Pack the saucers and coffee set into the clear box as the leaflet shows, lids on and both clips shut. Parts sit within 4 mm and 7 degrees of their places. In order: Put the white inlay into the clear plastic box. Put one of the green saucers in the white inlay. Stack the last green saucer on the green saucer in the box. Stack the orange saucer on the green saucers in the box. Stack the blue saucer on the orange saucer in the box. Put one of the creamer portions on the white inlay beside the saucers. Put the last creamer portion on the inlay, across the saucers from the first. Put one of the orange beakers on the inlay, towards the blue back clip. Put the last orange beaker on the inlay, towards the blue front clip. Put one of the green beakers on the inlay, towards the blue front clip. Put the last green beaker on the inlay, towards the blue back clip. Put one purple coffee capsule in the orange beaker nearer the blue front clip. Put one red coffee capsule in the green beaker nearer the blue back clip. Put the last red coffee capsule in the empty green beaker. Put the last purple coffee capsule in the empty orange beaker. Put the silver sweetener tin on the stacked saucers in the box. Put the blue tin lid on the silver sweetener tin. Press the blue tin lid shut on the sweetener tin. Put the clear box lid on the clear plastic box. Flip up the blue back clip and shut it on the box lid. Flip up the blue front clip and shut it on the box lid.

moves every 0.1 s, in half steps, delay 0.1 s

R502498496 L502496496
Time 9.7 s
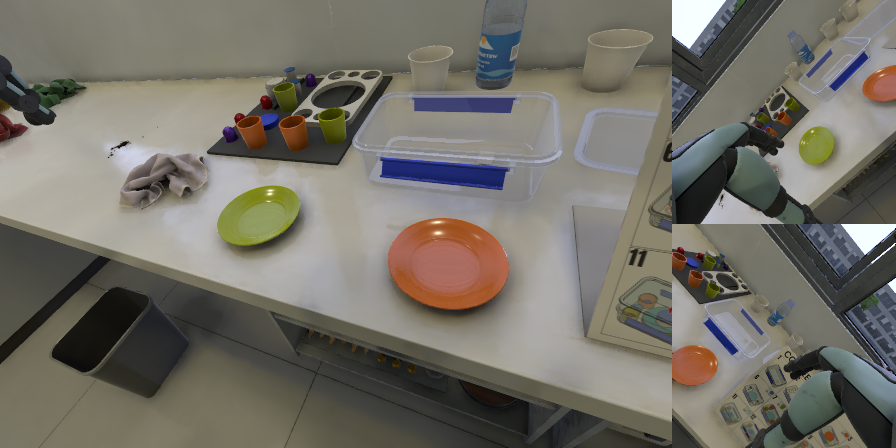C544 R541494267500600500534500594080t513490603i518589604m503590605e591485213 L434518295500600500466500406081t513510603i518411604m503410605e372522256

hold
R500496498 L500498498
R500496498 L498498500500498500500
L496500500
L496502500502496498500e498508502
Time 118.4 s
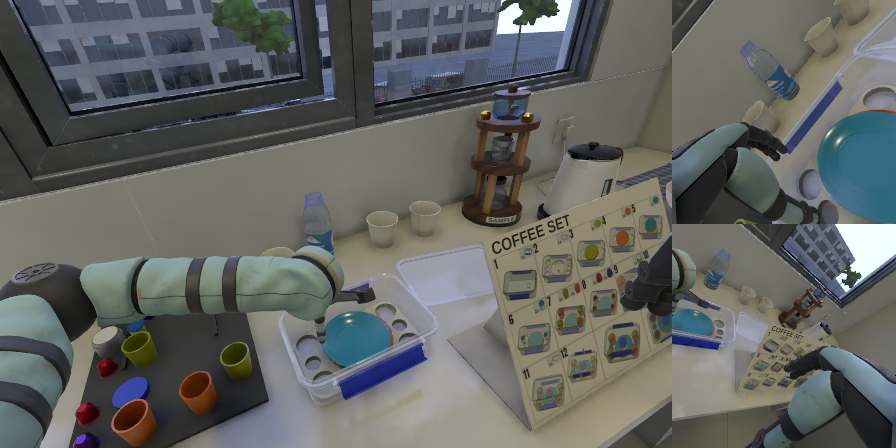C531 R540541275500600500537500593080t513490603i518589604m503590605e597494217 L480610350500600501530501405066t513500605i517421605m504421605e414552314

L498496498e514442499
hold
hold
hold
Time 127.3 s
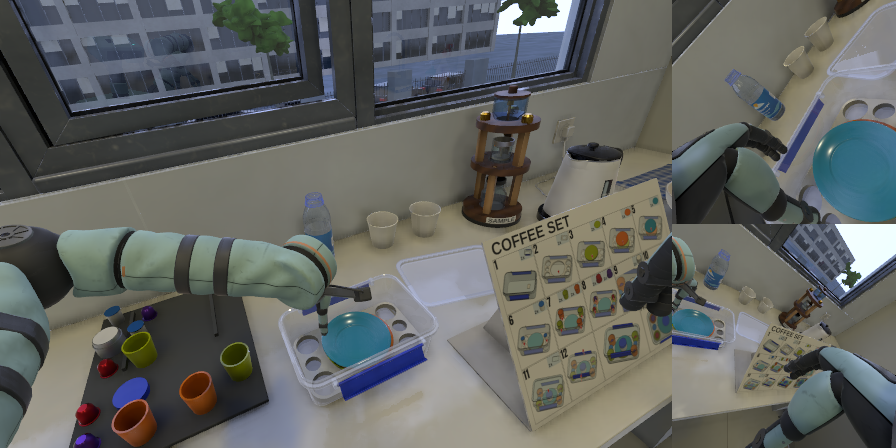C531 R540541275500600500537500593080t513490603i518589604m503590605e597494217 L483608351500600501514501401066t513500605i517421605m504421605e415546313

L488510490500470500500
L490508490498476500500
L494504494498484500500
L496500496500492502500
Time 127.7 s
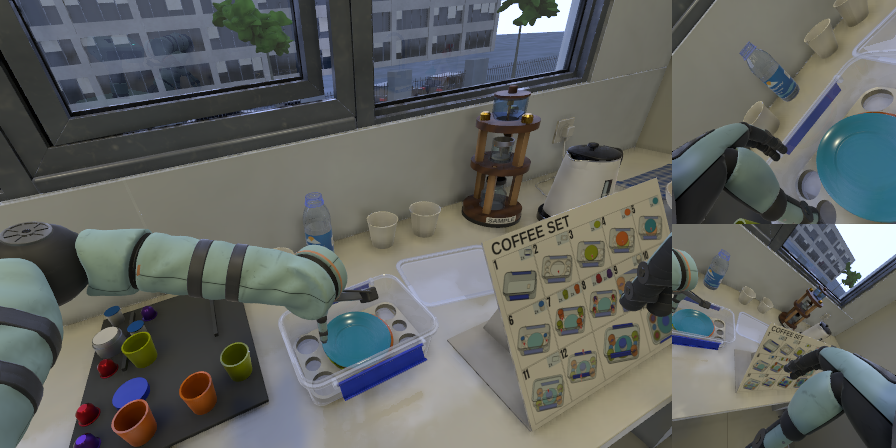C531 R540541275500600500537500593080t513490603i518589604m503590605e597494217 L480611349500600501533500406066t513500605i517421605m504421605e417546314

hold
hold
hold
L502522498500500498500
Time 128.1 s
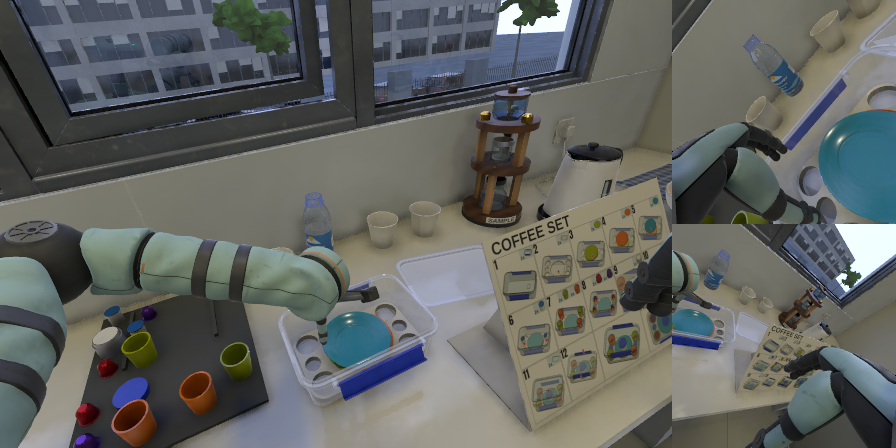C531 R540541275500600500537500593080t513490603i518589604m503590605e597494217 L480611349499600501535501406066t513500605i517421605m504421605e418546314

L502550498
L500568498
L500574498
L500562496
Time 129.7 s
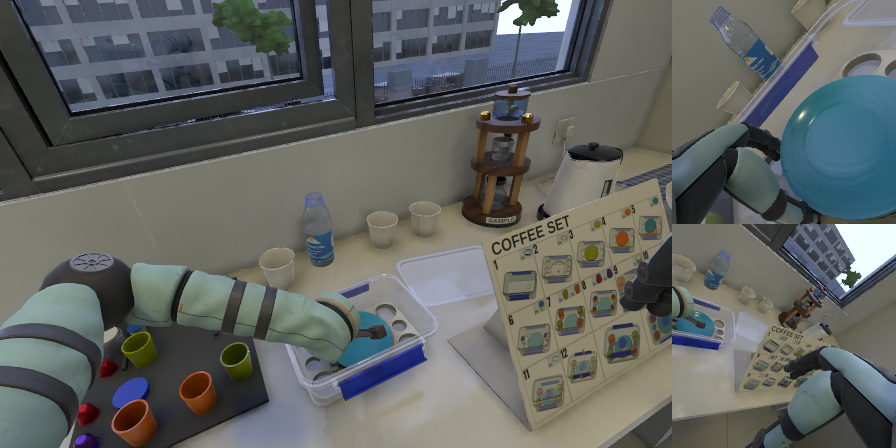C531 R540541275500600500537500593080t513490603i518589604m503590605e597494217 L483630350500600500535500406066t513500605i517421605m504421605e422558316

L494446496e490464498
L496424494
L501410482
L503410470
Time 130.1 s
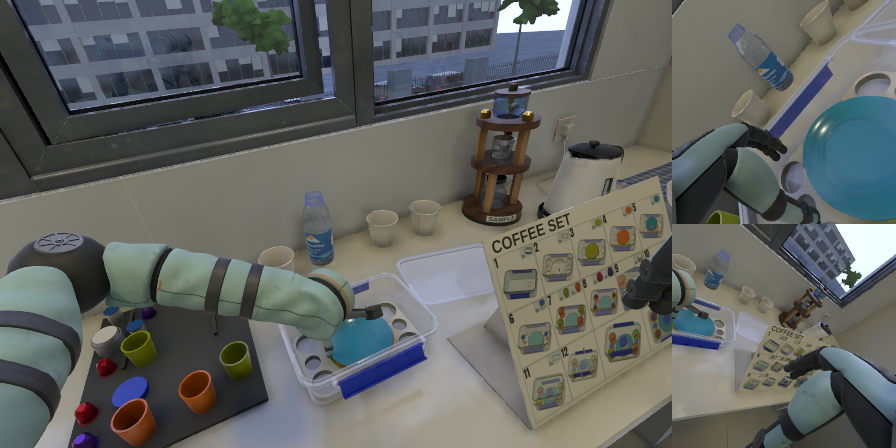C531 R540541275500600500537500593080t513490603i518589604m503590605e597494217 L482615348500600501534501406066t513500605i517421605m504421605e419547315

L501428466
L501450472500500500500
L501472484
L500490494
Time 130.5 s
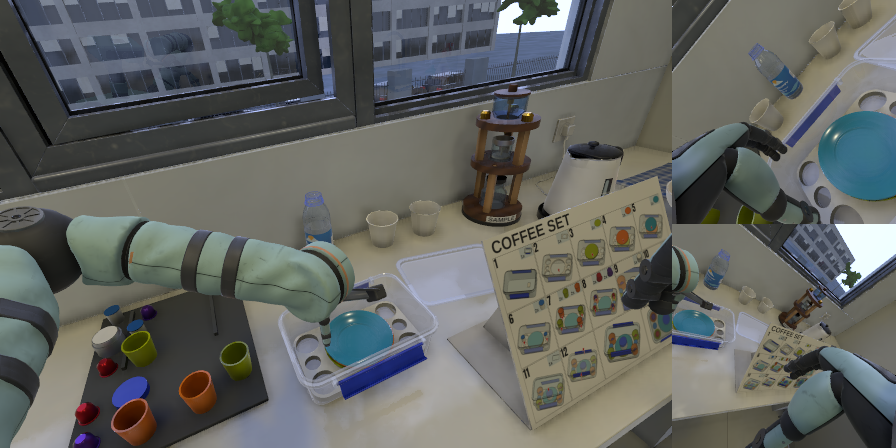C531 R540541275500600500537500593080t513490603i518589604m503590605e597494217 L482604343500600501534501406066t513500605i517421605m504421605e418541314

hold
hold
L524502511
L551506528500498500500
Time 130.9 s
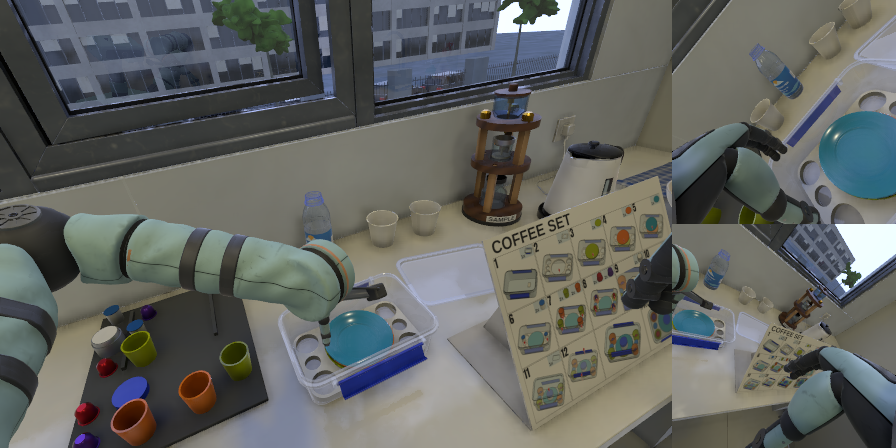C531 R540541275500600500537500593080t513490603i518589604m503590605e597494217 L484604344500600501534501406066t513500605i517421605m504421605e420541315

L574512541
L588514549502498502500
L594516553502496502500
L592516551504496500500
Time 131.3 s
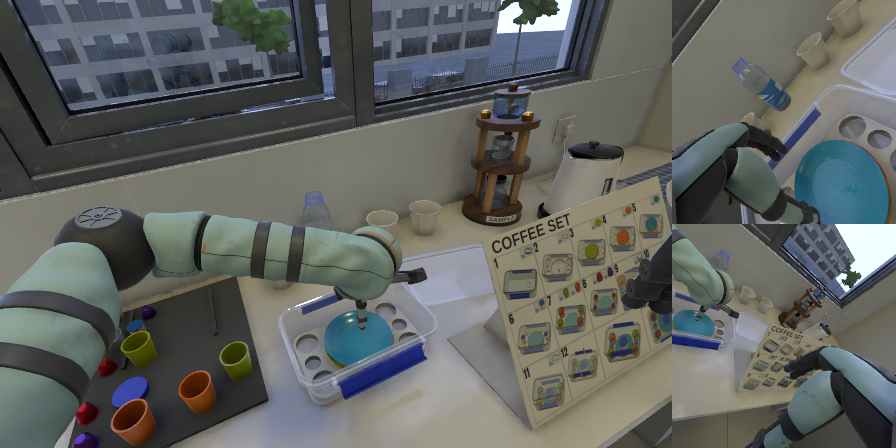C531 R540541275500600500537500593080t513490603i518589604m503590605e597494217 L502608355499600500537501407066t513500605i517421605m504421605e439546319

L574512539
L553508528
L529502515502500498500
hold
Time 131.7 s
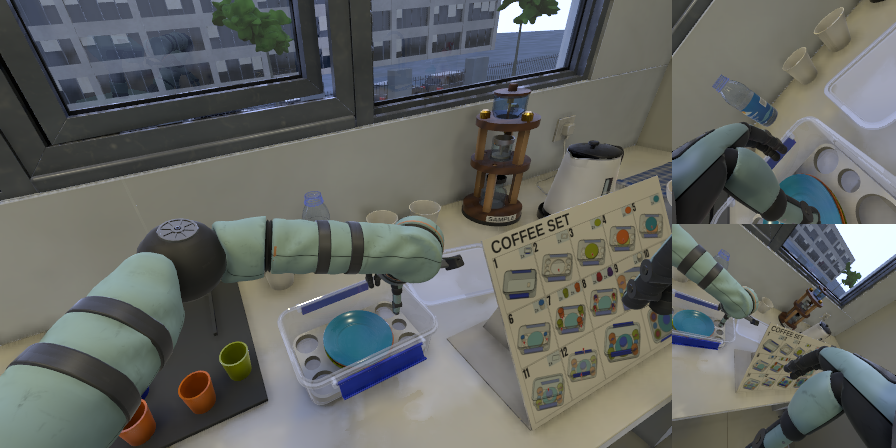C531 R540541275500600500537500593080t513490603i518589604m503590605e596494217 L514610363499600501538501407066t513500605i517421605m504421605e452551319

hold
hold
hold
L500522500
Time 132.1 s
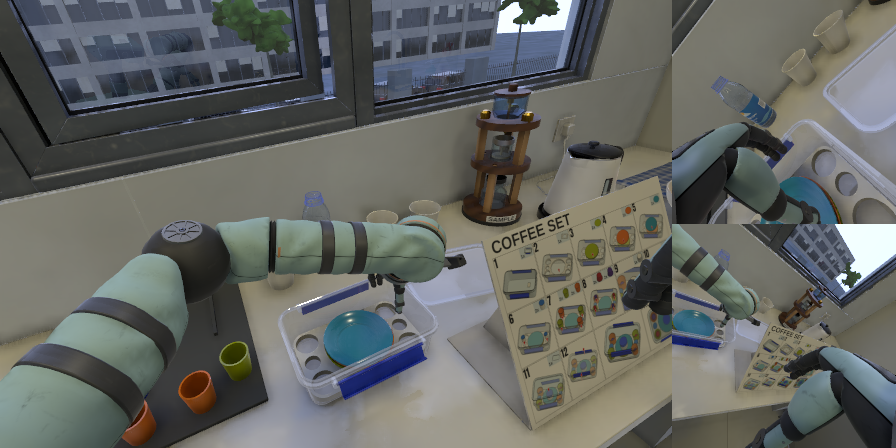C531 R540541275500600500537500593080t513490603i518589604m503590605e597494217 L514610363499600502538502407066t513500605i517421605m504421605e452551319

L500550500
L498568498500498500500
L498574498
L498562498
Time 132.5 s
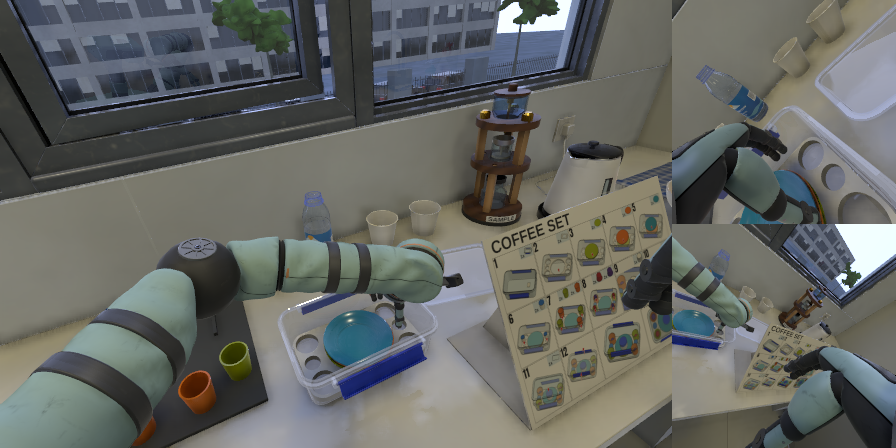C531 R540541275500600500537500593080t513490603i518589604m503590605e597494217 L514625363499600501539502408066t513500605i517421605m504421605e455560318

L498542496
L498520498
L498504498
L496496496
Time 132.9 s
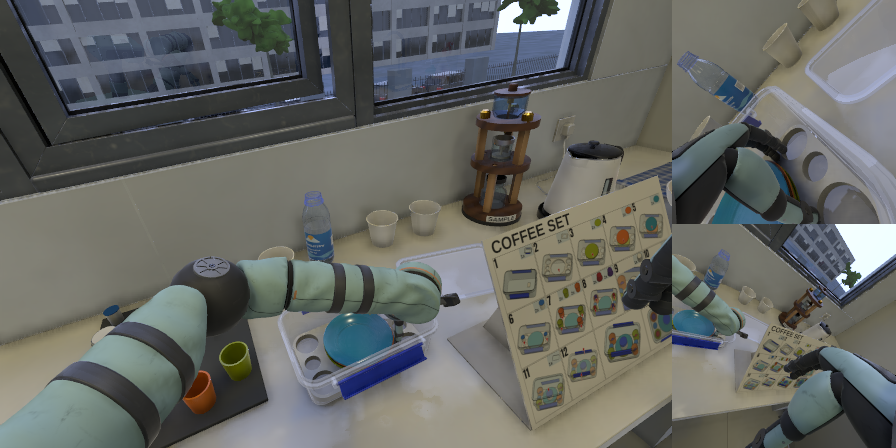C531 R540541275500600500537500593080t513490603i518589604m503590605e596494217 L514631363499600501538502408066t513500605i517421605m504421605e455564318

L494496494
L492496494
L492496496
hold
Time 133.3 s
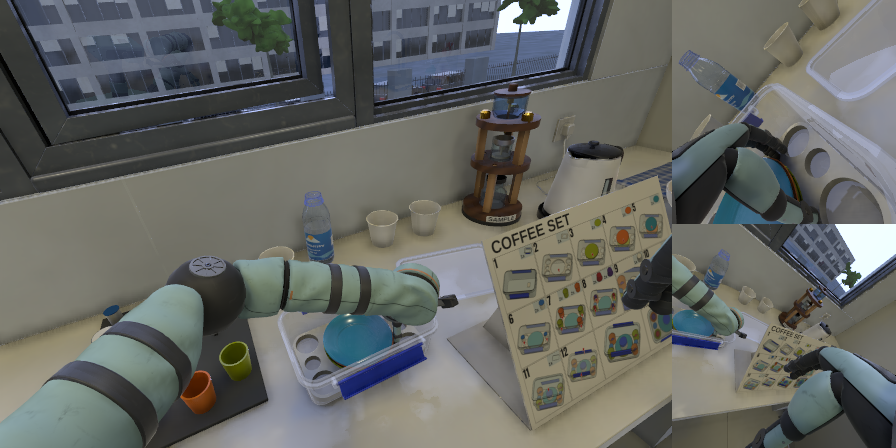C531 R540541275500600500537500593080t513490603i518589604m503590605e596494217 L513631362499600502538502408066t513500605i517421605m504421605e454563318

L498496496
hold
hold
L502482498
L504462500502502500500
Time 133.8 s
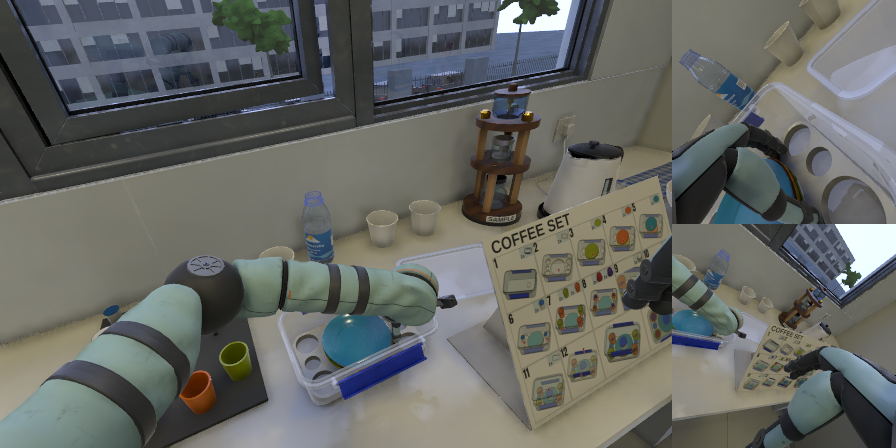C531 R540541275500600500537500593080t513490603i518589604m503590605e596494217 L513630362499600501538502408066t513500605i517421605m504421605e454562318

L500432498
L488412492500500500500e482446505
L455420478
L425440463
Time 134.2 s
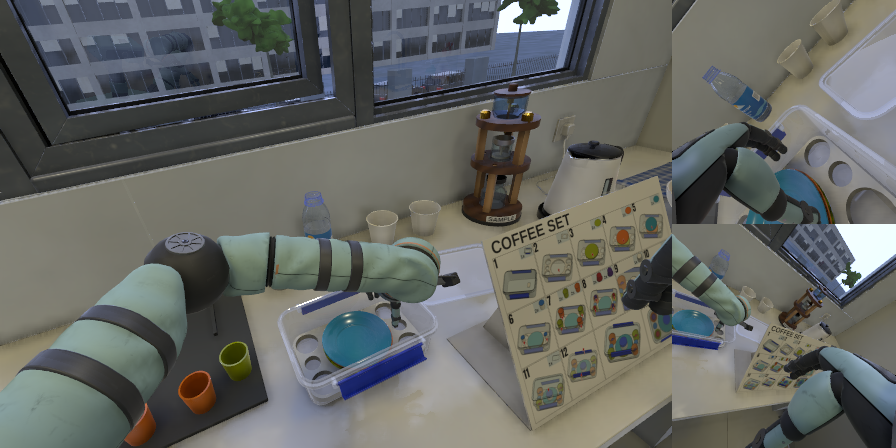C531 R540541275500600500537500593080t513490603i518589604m503590605e596494217 L509614360500600502538502407066t513500605i517421605m504421605e447552319

L408452457
L406458457
L423466465
L445476474
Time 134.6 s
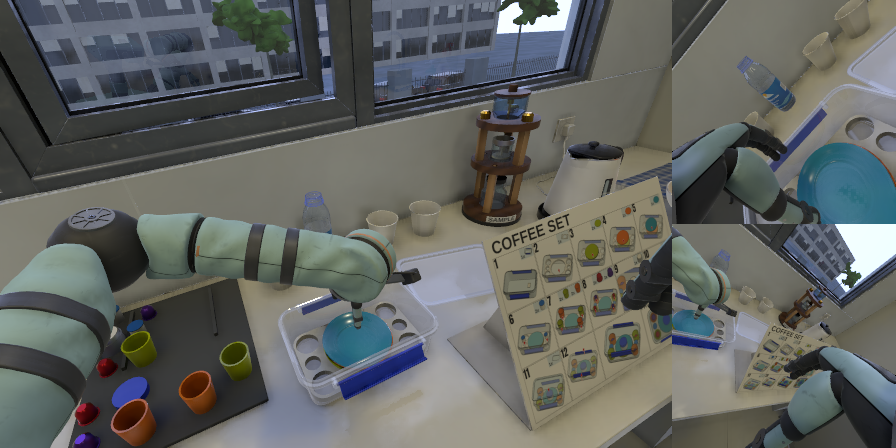C531 R540541275500600500537500593080t513490603i518589604m503590605e597494217 L491605351500600503537503407066t513500605i517421605m504421605e428543317

L471486485
hold
hold
hold
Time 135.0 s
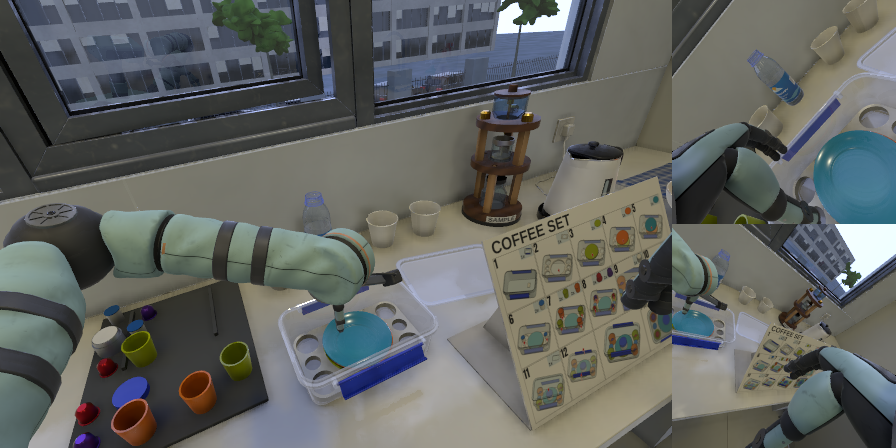C531 R540541275500600500537500593080t513490603i518589604m503590605e597494217 L488604349499600502538502407066t513500605i517421605m504421605e425542316

L470500505500496500500t500498500i500503500m500503500
L440502514500492500500t500493500i500509500m500508500
L417506521500490500500t500498500i500501500m500501500
L401508526500488500500t500495500i500503500m500501500
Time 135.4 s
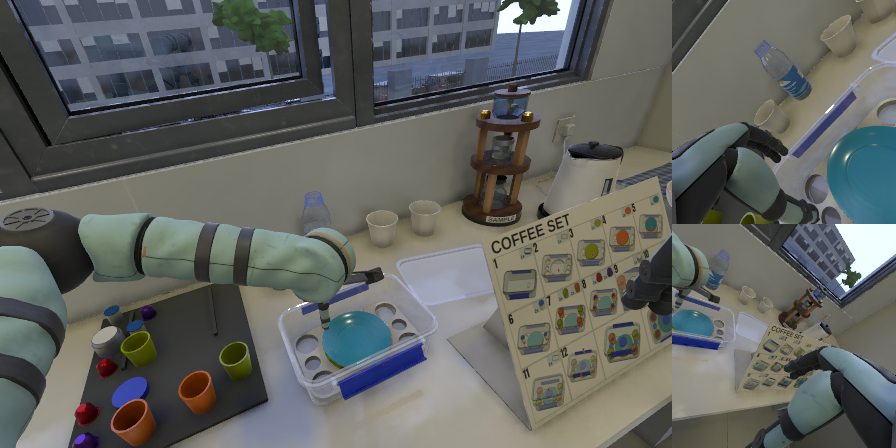C531 R540541275500600500537500593080t513490603i518589604m503590605e597494217 L476605352499600502542502409057t513496605i517427605m504426605e416542313

L395510528498486500500t499500500i500502500m500502500
L395508528500486500500t499497500i500505500m500505500
L395508528500486500500t500497500i500505500m500505500
L395508528500486500500m500505500
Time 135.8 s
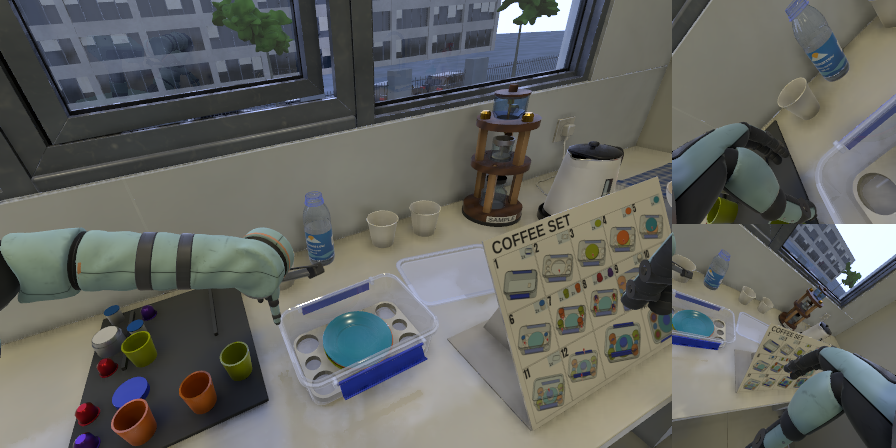C531 R540541275500600500537500593080t513490603i518589604m503590605e597494217 L453608358500600501551501414051t513494605i517430605m504429605e400543305

L395508528500486502500t500497500
L395508528500484502500t500497500
L395508528500484500500t500497500i500503500
L397508528500486500500t500499500i500501500
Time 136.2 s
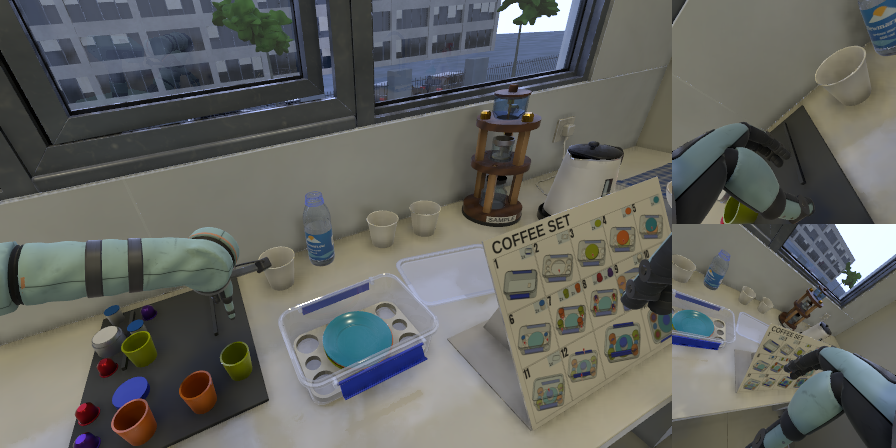C531 R540541275500600500537500593080t513490603i518589604m503590605e597494217 L429611364500600500561501421045t513490605i517432605m504432605e391542297

L397508528500486500500t500498500i500502500m500501500
L395508528502486500500t500499500i500499500
L397508526502486500500
L397508526500486502500e496498494
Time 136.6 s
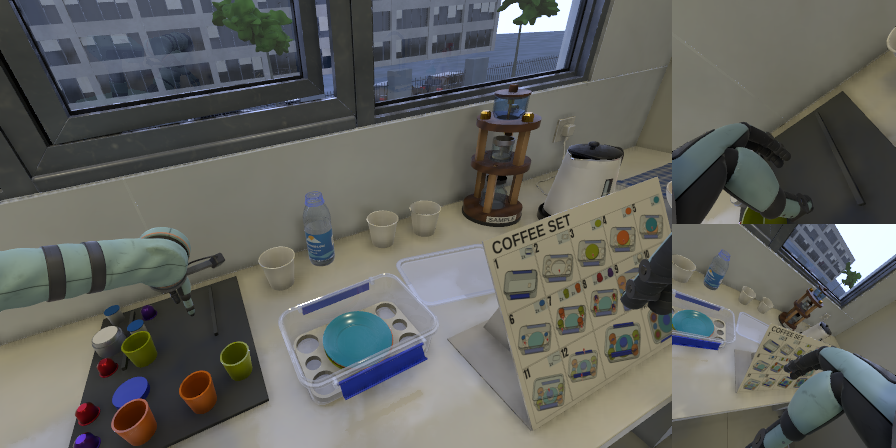C531 R540541275500600500537500593080t513490603i518589604m503590605e597494217 L406613370500600500569500428044t513489605i517433605m504433605e386542291

L397508528500486502500
L397506530502486500500m500499500
L395508528500486500500
L395508526500486502500
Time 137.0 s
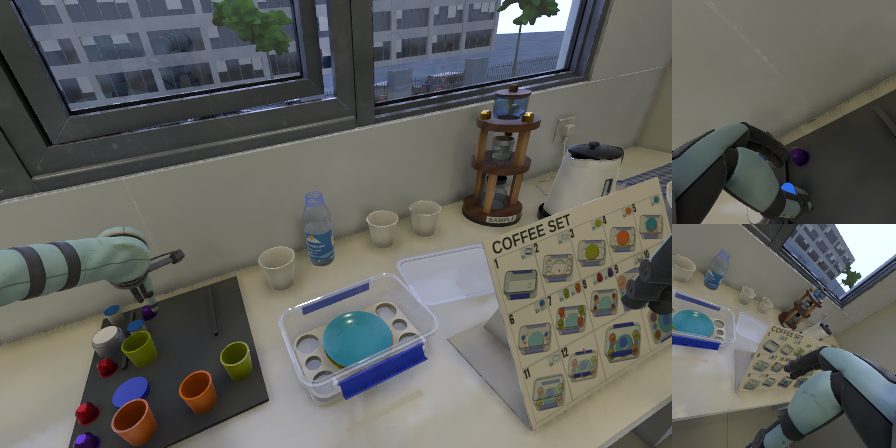C531 R540541275500600500537500593080t513490603i518589604m503590605e597494217 L382616376500600499576499435044t513489605i517433605m504432605e386544292

L397508528502486502500
L403506528502488500500
L421504521500490500500
L442502514500492502500
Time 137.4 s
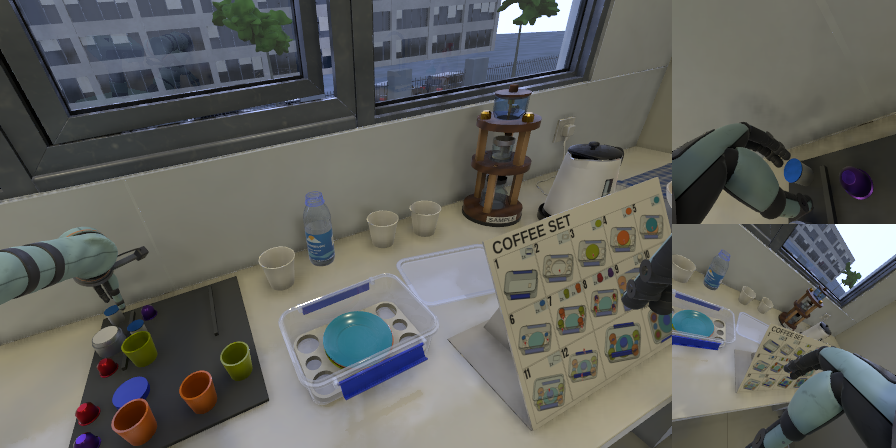C531 R540541275500600500537500593080t513490603i518589604m503590605e597494217 L360618381501600499582499443044t513489605i517433605m504432605e389550296

L470500507
L494498500502498502500
hold
hold
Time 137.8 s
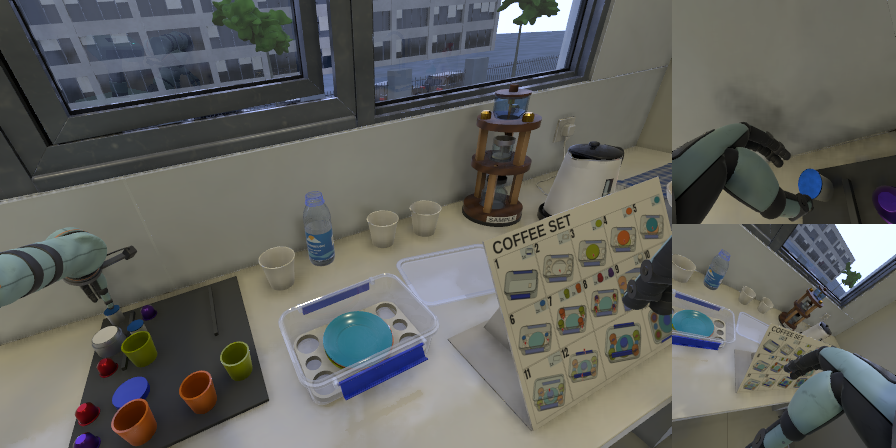C531 R540541275500600500537500593080t513490603i518589604m503590605e597494217 L356619382500600500583500445044t513489605i517433605m504432605e391553298

hold
hold
L504496498
hold
hold
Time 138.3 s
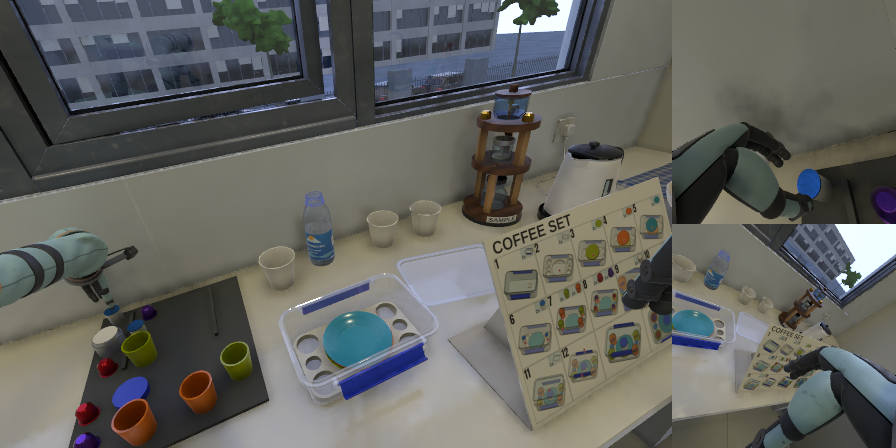C531 R540541275500600500537500593080t513490603i518589604m503590605e597494217 L357619382500600500583500445044t513489605i517433605m504432605e391553298

hold
L502512496
L502528496500500498500
L502530498
L500524498
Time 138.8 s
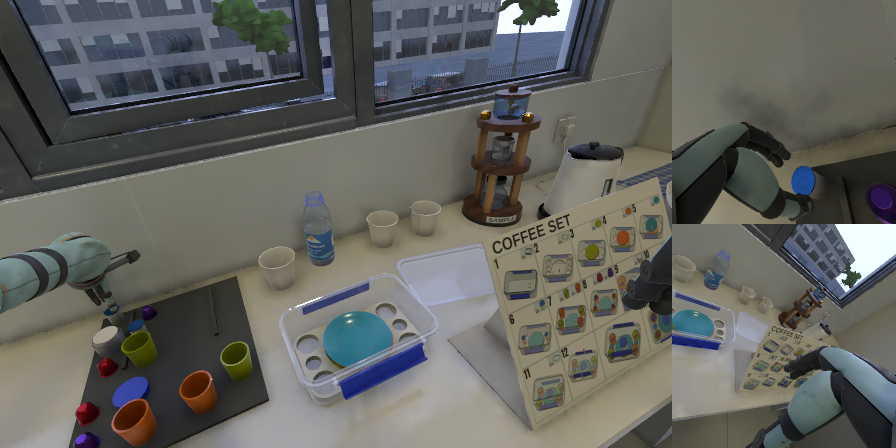C531 R540541275500600500537500593080t513490603i518589604m503590605e597494217 L357623382500600500583500445044t513489605i517433605m504432605e392556299

L502520496
L502516496
L502508496
hold
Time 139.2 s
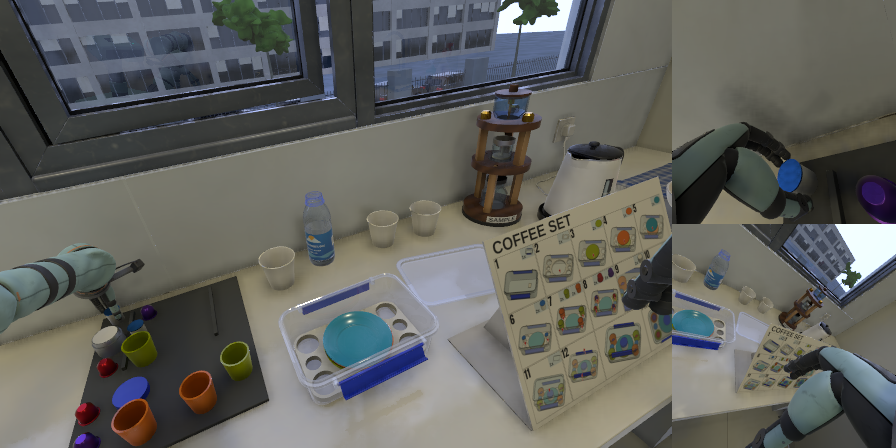C531 R540541275500600500537500593080t513490603i518589604m503590605e597494217 L357629382501600500583499445044t513489605i517433605m504432605e393559300

hold
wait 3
L500494496
hold
hold
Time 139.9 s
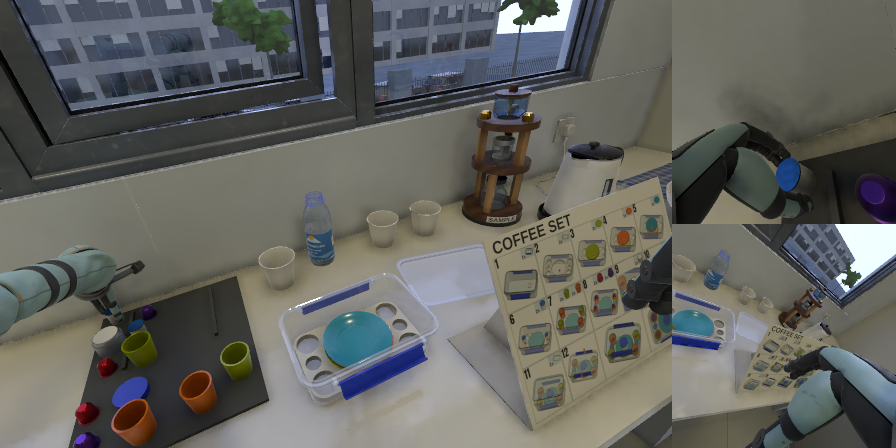C531 R540541275500600500537500593080t513490603i518589604m503590605e597494217 L357629382501600500583499445044t513489605i517433605m504432605e393559300

hold
Lt500495500i500505500m500505500
hold
Lt500495500i500505500m500505500
Lt500495500i500505500m500505500
Lt500495500i500505500m500505500
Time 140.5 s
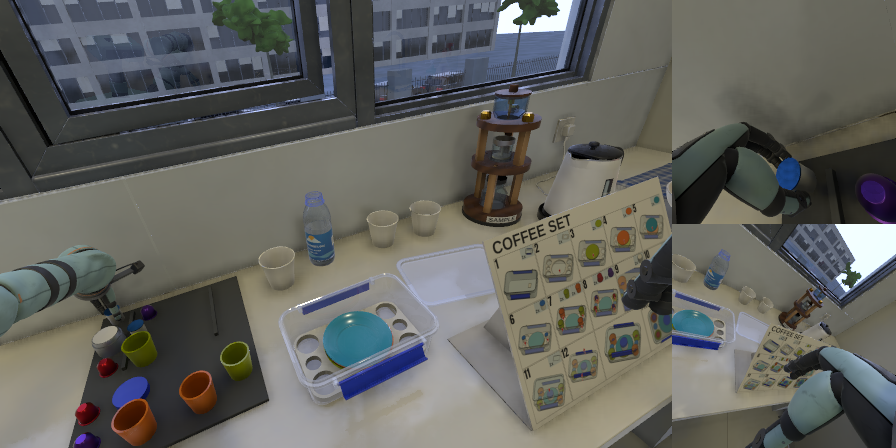C531 R540541275500600500537500593080t513490603i518589604m503590605e597494217 L357629382500600500583499445034t513484605i517438605m504437605e393559300

Lt500495500i500505500m500505500
Lt500495500i500505500m500505500
Lt500499500i500501500m500505500
Lm500505500
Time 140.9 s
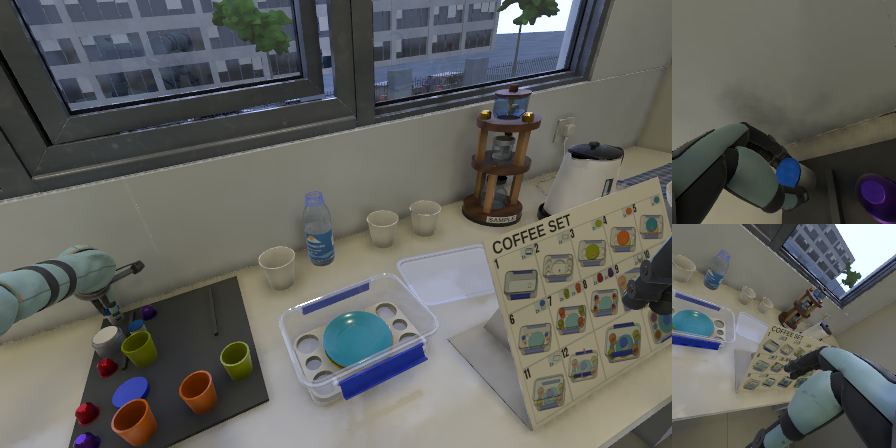C531 R540541275500600500537500593080t513490603i518589604m503590605e597494217 L357629382500600500583499445025t513480605i517442606m504443605e392559300

Lt500497499i500502499m500501499
Lt500492498i500505499
hold
L506480496m500501500
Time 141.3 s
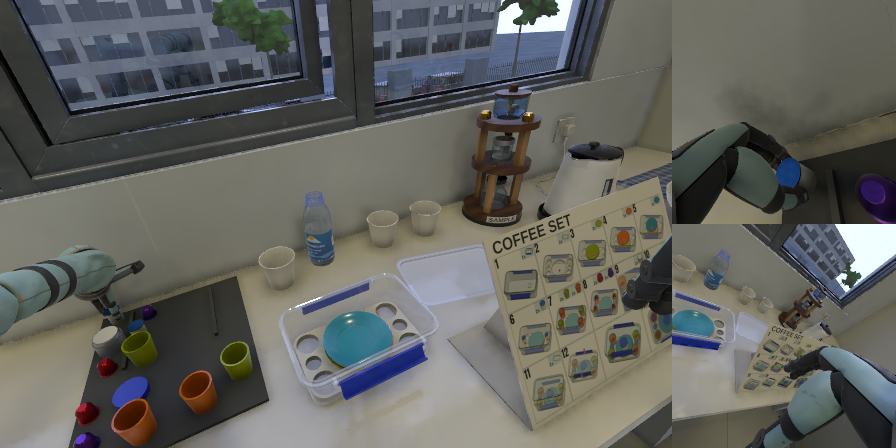C531 R540541275500600500537500593080t513490603i518589604m503590605e597494217 L357629382501600500583499445024t513480605i517442605m504444605e393559300

L512454496i500505499m500502500
L534440493502504502500
L566440488500510502500
L587444485500514500500i500506499m500503499e485450483
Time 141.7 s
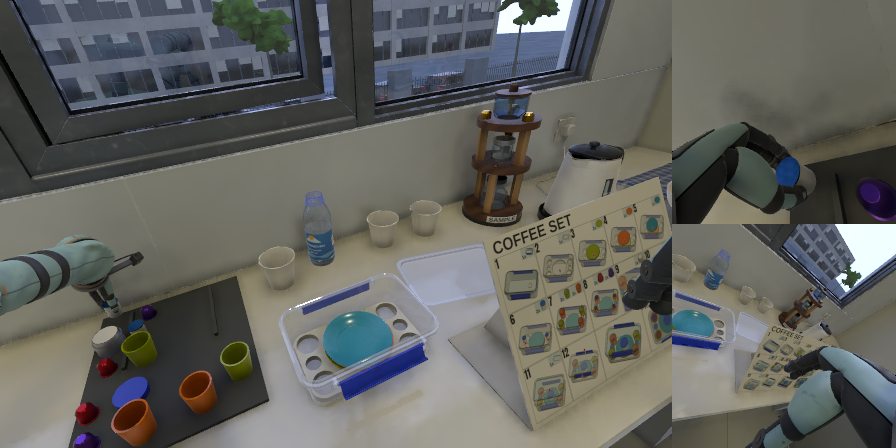C531 R540541275500600500537500593080t513490603i518589604m503590605e597494217 L362620381499600500582501443024t512479604i518442606m504444605e389550296

L595450484500516500500t501493499
L597454482500516500500t501492499i500507499
L599454482498514498500
L599454484498514498500
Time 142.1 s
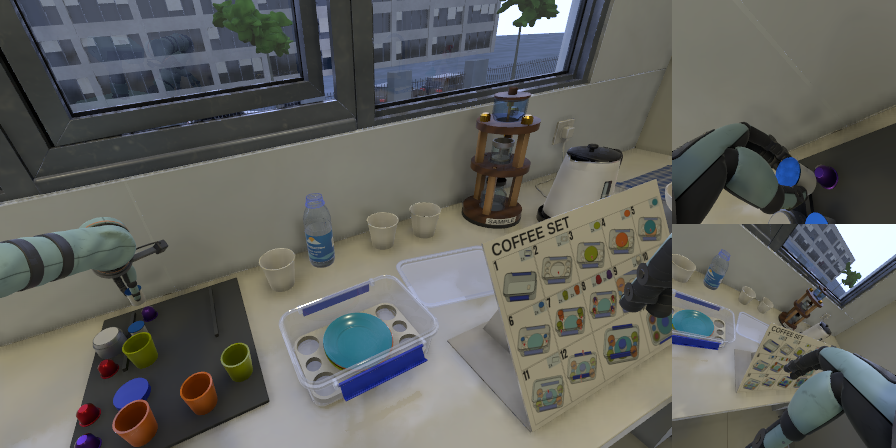C531 R540542276500600500537500593080t513490603i518589604m503590605e597495217 L383610379499600501575501434023t513480605i518443606m504445605e387543293

L599454484500516500500i499506498
L599454482500516500500
L599454482498514498500
L599454484498514498500
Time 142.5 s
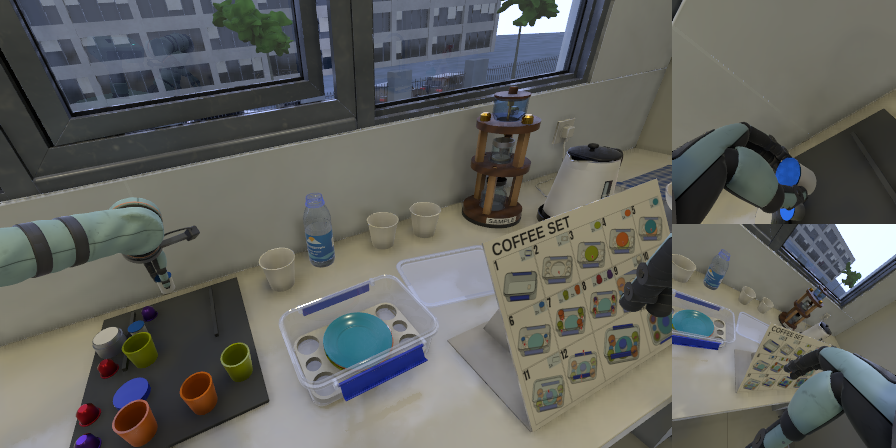C531 R540542275500600500537500593080t513490603i518589604m503590605e597494217 L404601377499600501567501426023t512480605i518443605m503445605e388540293

L599454484498516500500
L601458482500516500500e531488525
L603466482500514498500
L603474482500514500500
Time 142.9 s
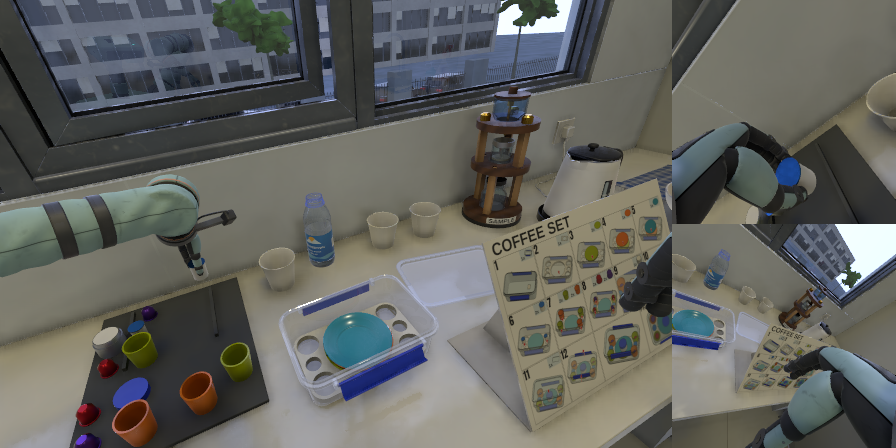C531 R540541275500600500537500593080t513490603i518589604m503590605e597494217 L427592374499600501558501419023t513480605i518443605m503445605e394537298

L603482482500516500500
L605492482500516498500
L605500482500516498500
L605510482498516500500t502491498
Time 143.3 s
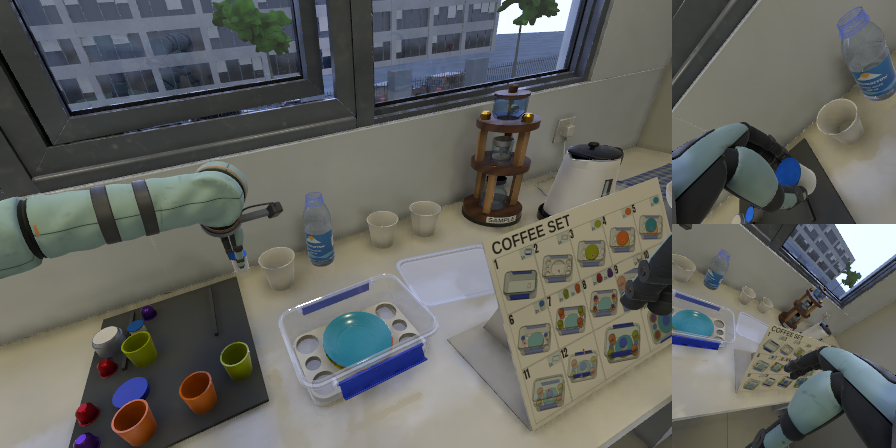C531 R540541275500600500537500593080t513490603i518589604m503590605e597494217 L450589372500600501548501412023t513480605i518443605m503445605e403538305

L603516482500514500500
L603520482500514500500
L603522482500514500500
L601522482500514498500e575514527
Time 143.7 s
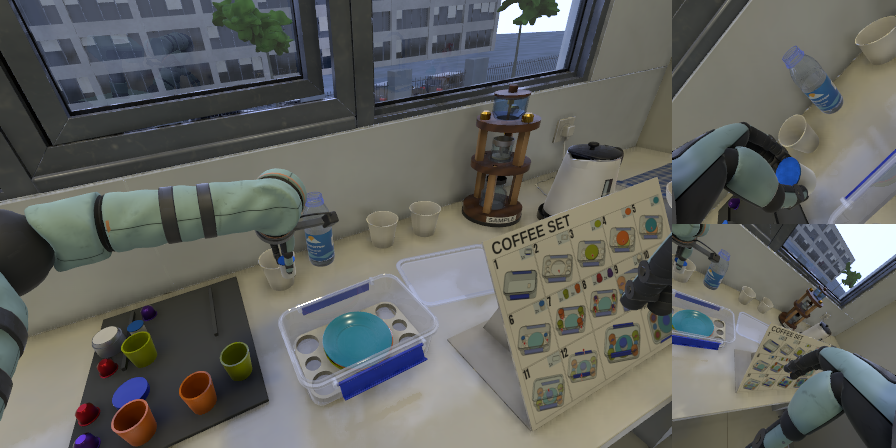C531 R540541275500600500537500593080t513490603i518589604m503590605e597494217 L473594369499600500538500407023t513479605i518442605m503445605e417541313

L601522482500516498500e579514523
L601522484502516500500
L601522482502514500500
L601522482500514498500
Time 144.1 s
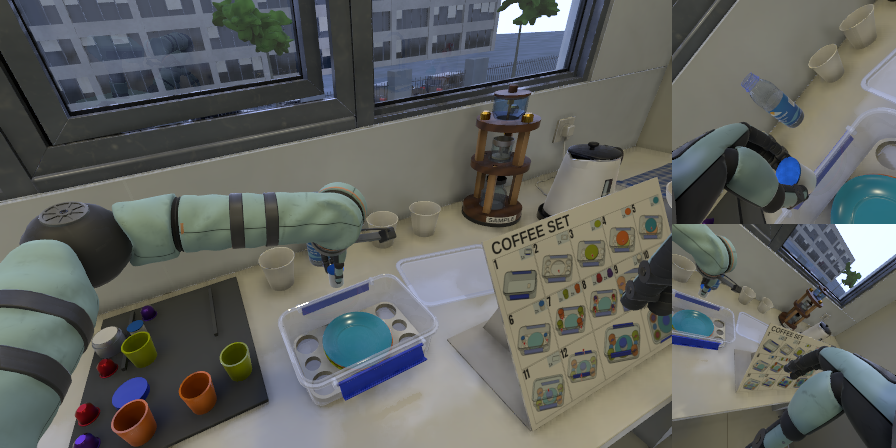C531 R540541275500600500537500593080t513490603i518589604m503590605e597494217 L495600367499600500527500404023t514479605i518442605m503445605e435544318

L601520482500516498500
L589518485500514498500
L568514487502510498500
L542508490502506500500
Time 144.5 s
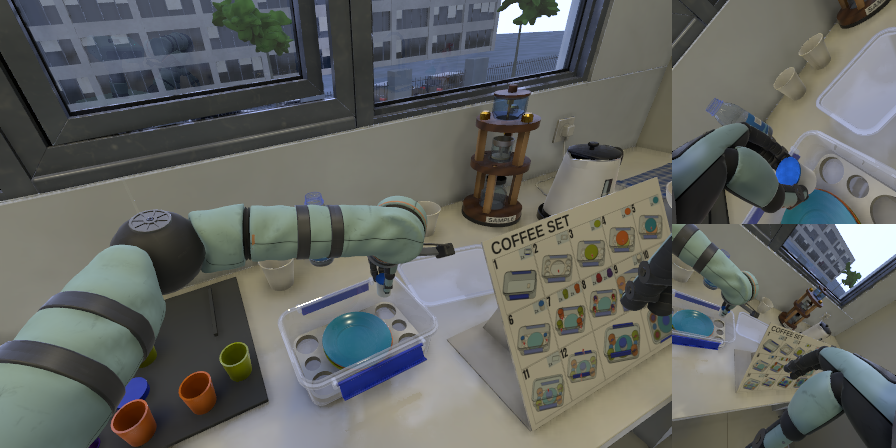C531 R540541275500600500537500593080t513490603i518589604m503590605e596494217 L516605364499600500517500402023t514479605i518442605m503445605e450549319

L516500495
hold
hold
L498496498500500498500
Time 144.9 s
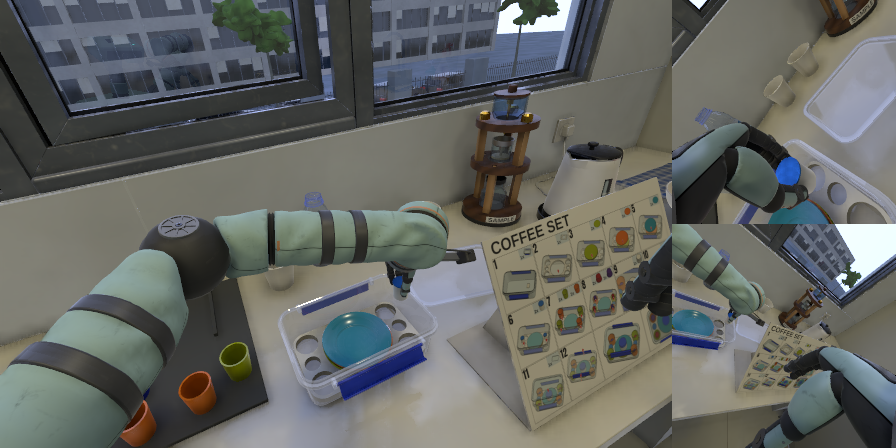C531 R540541275500600500537500593080t513490603i518589604m503590605e597494217 L520606364499600500515500401023t514479605i518442605m503445605e453549319

hold
Lt500492498
hold
L498498498
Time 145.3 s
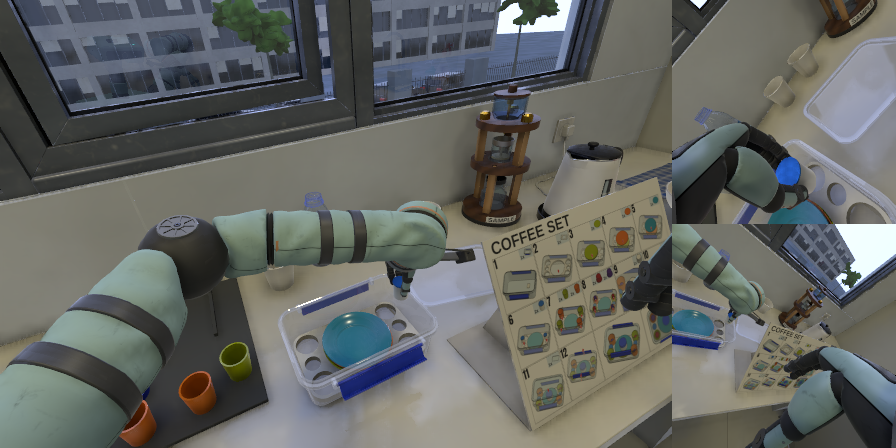C531 R540541275500600500537500593080t513490603i518589604m503590605e597494217 L520606364500600500515500401023t513479605i518442605m503445605e452550319

L496498500
L496498500
hold
hold
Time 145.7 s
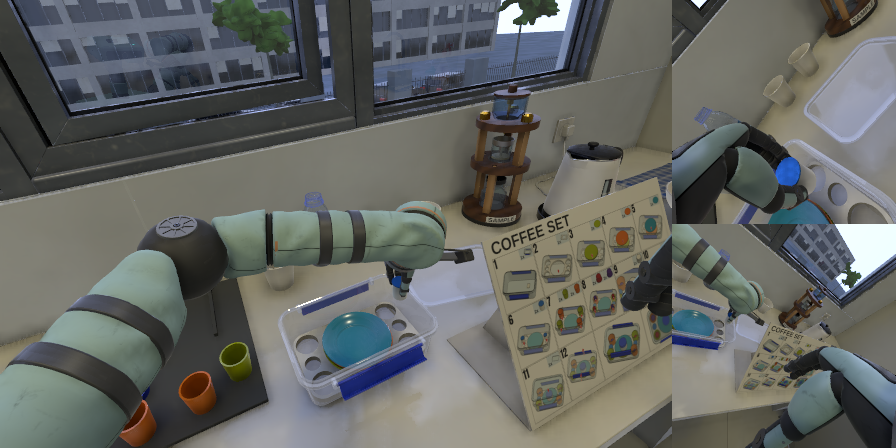C531 R540541275500600500537500593080t513490603i518589604m503590605e597494217 L520606364500600500515500401023t513479605i518443605m503445605e452550319

L498522498
L496548498500500498500
L496568500
L498576498
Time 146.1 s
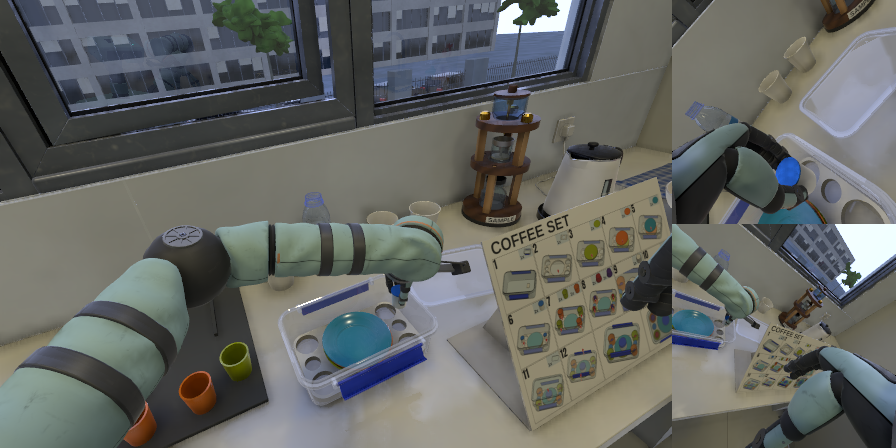C531 R540541275500600500537500593080t513490603i518589604m503590605e597494217 L519616364500600500516500401023t513479605i518443605m503445605e452555319

L500562498502500498500
L500542498e510524498
L498530498
L498524496
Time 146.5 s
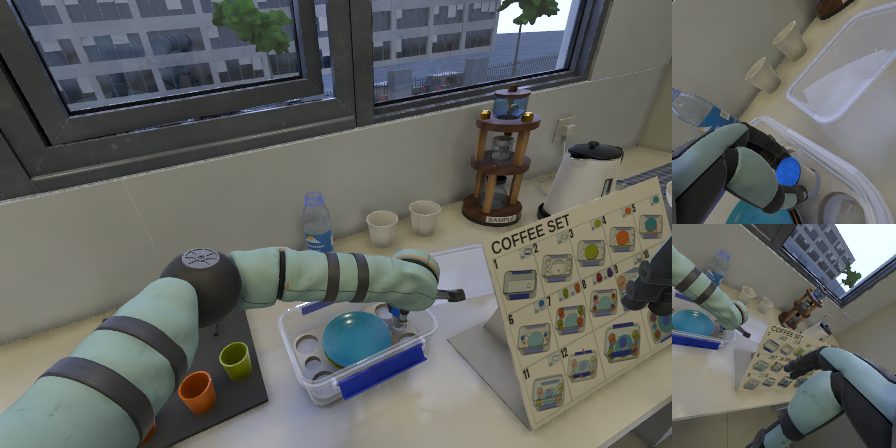C531 R540541275500600500537500593080t513490603i518589604m503590605e596494217 L519627364501600501516500401023t513479605i518443605m503445605e454561318

L498514496
hold
hold
L500496498
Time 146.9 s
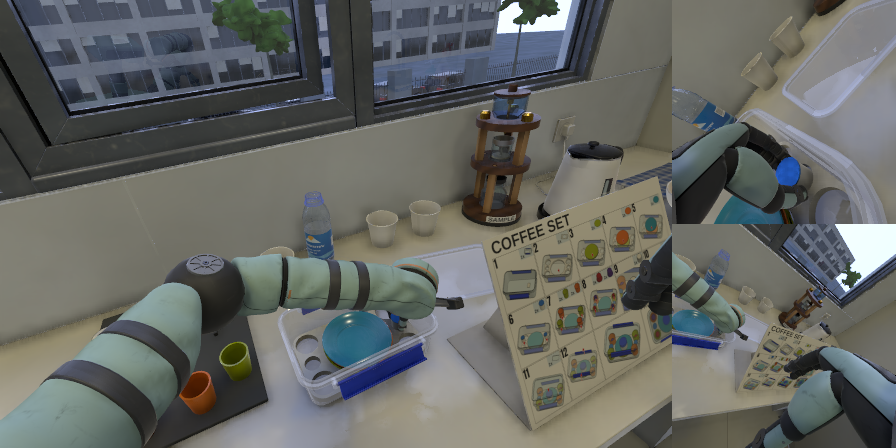C531 R540541275500600500537500593080t513490603i518589604m503590605e597494217 L519630364501600501516500401023t513479605i518443605m503445605e454563318

Lt500494499i500505499
Lt500498500i500502500m500501500
Lt500501500i500499500m500499500
Lt500501500i500499500m500498500
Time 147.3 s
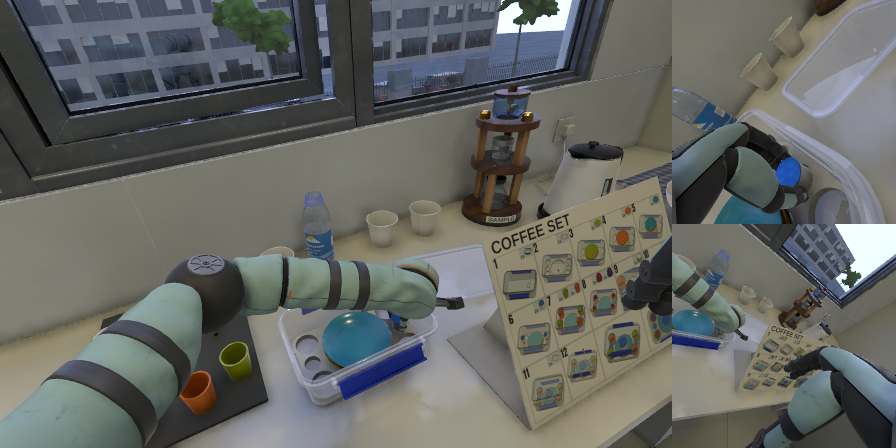C531 R540541275500600500537500593080t513490603i518589604m503590605e597494217 L520630364501600501516500401025t513481605i518442606m503445605e454563318

Lt500502500i500498500m500498500
Lt500502500i500497500m500497500
Lt500505500i500495500m500493500
Lt500505500i500495500m500492500
